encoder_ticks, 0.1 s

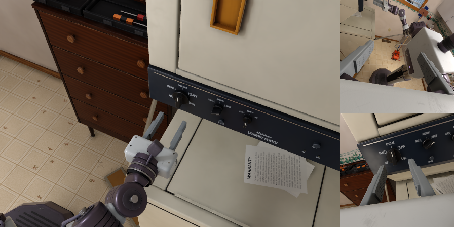R joints -31 37 77 108 -52 13 57, 367 -611 1277, 100 0 0, 0 -100 0, 49. L joints 98 49 -43 109 -65 61 -78, 350 84 1516, -35 -84 -41, -93 27 24, 104. Torso joints 902. Camera -42 -791 1922, 53 24 -81, 43 -90 1
1695,2472,2929,3282,1456,2201,2700,49,3160,2601,1559,3287,1309,2746,1160,104,902

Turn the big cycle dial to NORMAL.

1662,2465,2970,3259,1440,2246,2691,70,3161,2601,1555,3284,1307,2746,1156,104,902
